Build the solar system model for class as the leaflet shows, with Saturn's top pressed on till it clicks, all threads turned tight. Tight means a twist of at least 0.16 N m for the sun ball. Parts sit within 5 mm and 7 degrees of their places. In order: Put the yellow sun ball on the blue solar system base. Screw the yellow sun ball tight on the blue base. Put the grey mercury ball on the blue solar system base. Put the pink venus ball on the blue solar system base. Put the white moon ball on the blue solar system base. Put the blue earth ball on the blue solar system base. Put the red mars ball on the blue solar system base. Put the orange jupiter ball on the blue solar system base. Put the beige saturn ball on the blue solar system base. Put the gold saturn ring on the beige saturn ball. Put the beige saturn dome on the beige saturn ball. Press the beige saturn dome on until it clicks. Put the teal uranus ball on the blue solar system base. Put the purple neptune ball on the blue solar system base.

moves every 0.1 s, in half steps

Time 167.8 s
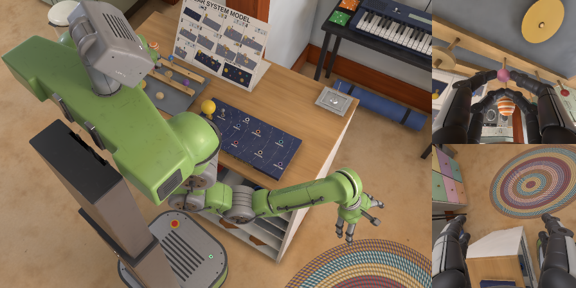C558 R603799364542591497432529433126t518426647i518574647m482574647r482426647e511782370 L422835560505588548401500511018t518516646i518482646m482497646r482507646e412798455

hold
hold
L498490499
L498482499
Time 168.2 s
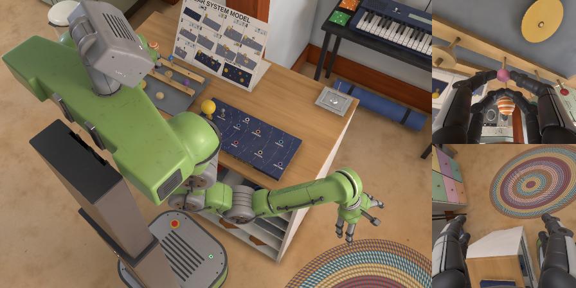C558 R603799364542591497432529433126t518426647i518574647m482574647r482426647e511782370 L422834560505588548401500511017t518515646i518482646m482497646r482507646e412798455

L498478499
L498478499
L501474498
L504468501
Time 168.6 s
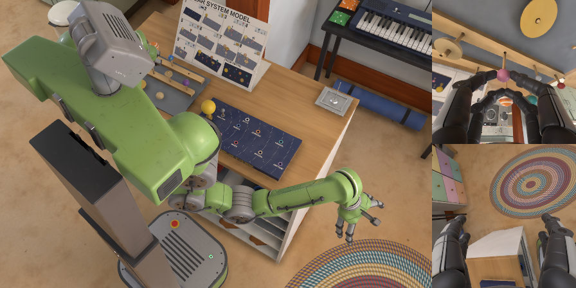C558 R603799364542591497432529433126t518426647i518574647m482574647r482426647e511782370 L423829559505588548401500511017t518515646i518482646m482497646r482507646e412798456

L519456503500504500500
L536446501500508500500
L552432494500512500500
L563424485500514500500
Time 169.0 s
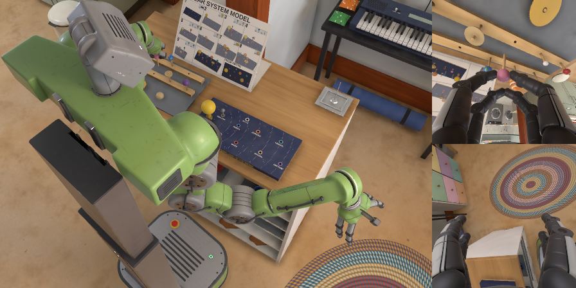C558 R603799365542591497432529433126t518426647i518574647m482574647r482426647e511782370 L431817559508588548401500517017t518515646i518482646m482497646r482507646e414796460

L569420471500514500500
L569424459498516499500
L568428447498518499500
L566434440498518499500
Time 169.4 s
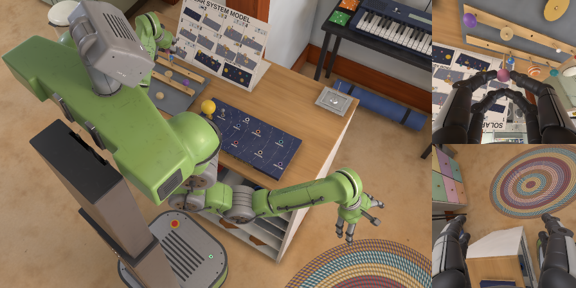C558 R603799364542591497432529433126t518426647i518574647m482574647r482426647e511782370 L444803552513588547404500527017t518515646i518482646m482497646r482507646e417792462

L565440435500518500500
L565446429499520502500
L563454422497522500500
L564460418498522499500
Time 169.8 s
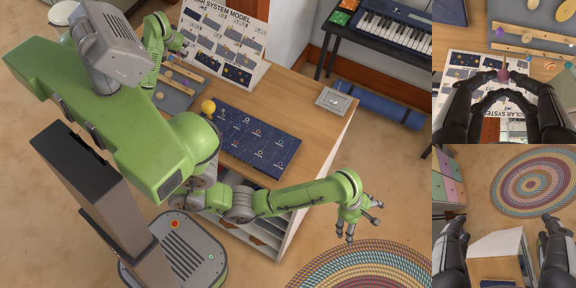C558 R603799364542591497432529433126t518426647i518574647m482574647r482426647e511782370 L460791535519588544409499541017t518515646i518482646m482497646r482507646e421789459

L562470414498524499500
L561478413498526499500
L559490408498526499500
L559500408498528499500e492494459
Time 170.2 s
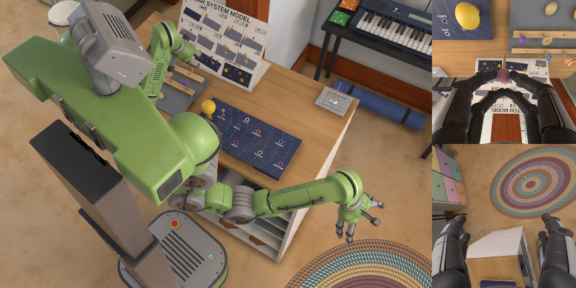C558 R603799364542591497432529433126t518426647i518574647m482574647r482426647e511782370 L473787517527587540418500557017t518515646i518482646m482497646r482507646e422788452

Re503502500 L557512407497530500500e485496459
L556524409497530500500
L554540412500528500500
L550550419500526500500
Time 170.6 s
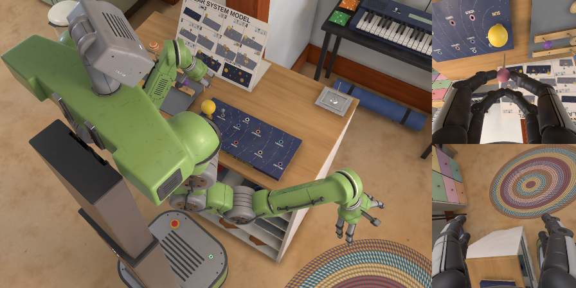C558 R603799364542591497432529433126t518426647i518574647m482574647r482426647e512782370 L486793498534588534431499572017t518515646i518482646m482497646r482507646e419789445

L545562425498526499500
L541572430498524499500
L536582436498522499500
L532588443498518499500
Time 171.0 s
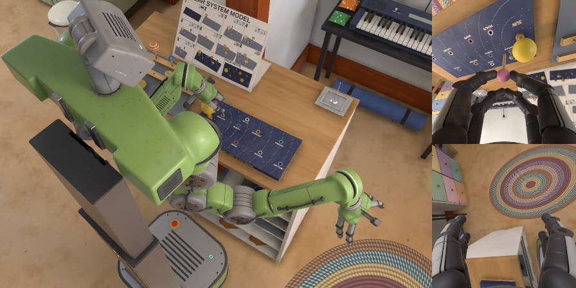C558 R603799364542591497432529433126t518426647i518574647m482574647r482426647e512782370 L495808484538588528443499582017t518515646i518482646m482497646r482507646e414795439

L529588454498516499500
L523582464500514497500
L515568476
L510552488498504499500
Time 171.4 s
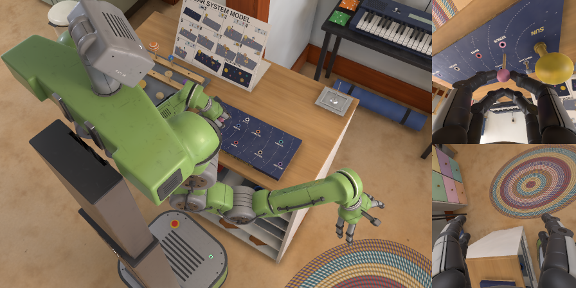C558 R603799364542591497432529433126t518426647i518574647m482574647r482426647e512782370 L500824477541588525449499586017t518515646i518482646m482497646r482507646e408798437

L504528495
L498512499498502499500
hold
L497500500
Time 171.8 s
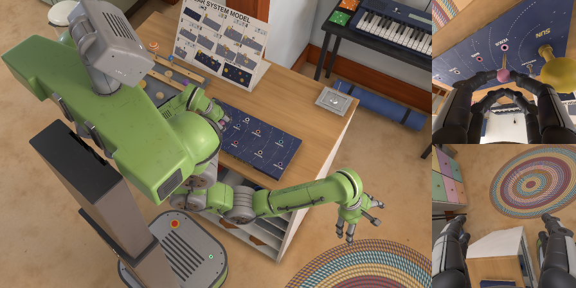C558 R603799364542591497432529433126t518426647i518574647m482574647r482426647e512782370 L500827477541588523450500587017t518515646i518482646m482497646r482507646e407799436

hold
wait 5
L494498500
hold
hold
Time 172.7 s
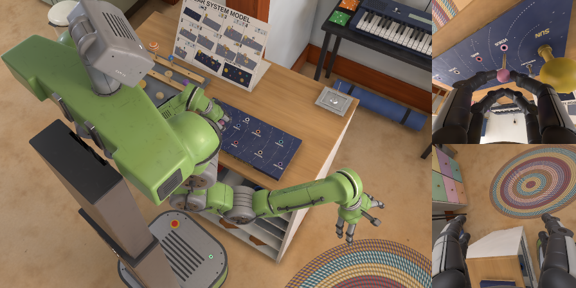C558 R603799364542591497432529433126t518426647i518574647m482574647r482426647e512782370 L500827477541588523450500587017t518515646i518482646m482497646r482507646e407799436

hold
L488504495
L481506489498500499500
L481508489
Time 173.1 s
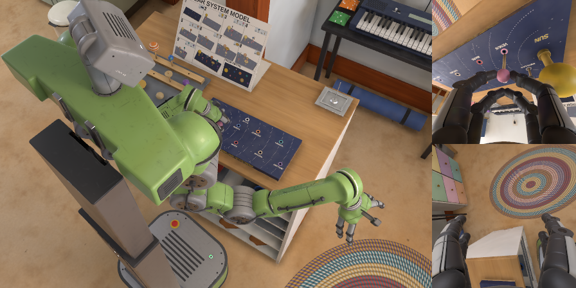C558 R603799364542591497432529433126t518426647i518574647m482574647r482426647e512782370 L498828476542588523450501587017t518515646i518482646m482497646r482507646e405799435

L488506495498500499500
L496506499
L499506502
hold
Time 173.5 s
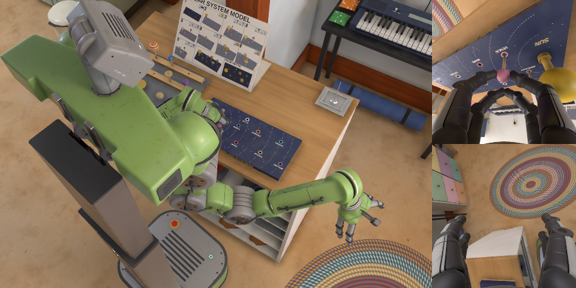C558 R603799364542591497432529433126t518426647i518574647m482574647r482426647e512782370 L498829476542588522450501587017t518515646i518482646m482497646r482507646e403799435

L499502502
hold
hold
hold
L500500500
